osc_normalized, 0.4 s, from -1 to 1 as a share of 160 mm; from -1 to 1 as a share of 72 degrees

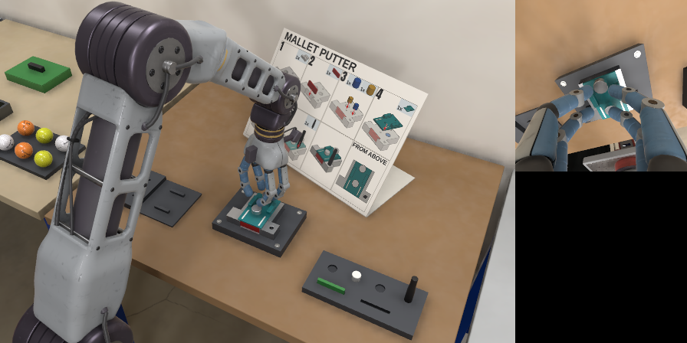R 795 -44 77, -12 5 -99, -36 -93 0, 21, tips 19 -18 147, 18 18 147, -18 18 147, -18 -19 146. Base. Camera 108 -421 842, 65 36 -67, 48 -88 -1

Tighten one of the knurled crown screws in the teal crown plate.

[0.016, -0.096, 0.000, -0.010, 0.000, 0.708, 0.67, 0.000, 0.000, 0.000, 0.000, 0.000, 0.000, 0.000, 0.000, 0.000, 0.000, 0.000, 0.000, 0.000, 0.000, 0.000]
